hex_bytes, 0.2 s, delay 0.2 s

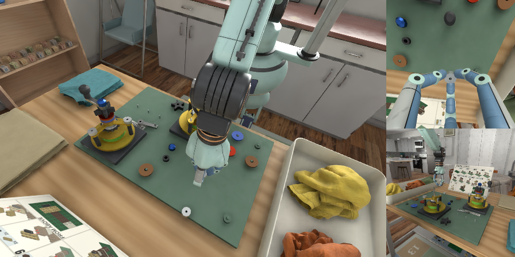R 58 427 231, 0 100 -1, 64 -1 -77, 19, tips 0 -18 146, 15 8 146, -15 9 146. Base. Camera 553, 6 75 66, 100 -8 0

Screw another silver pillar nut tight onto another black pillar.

93966C6FB7FF805753F8B800800800800800800800800800800800800
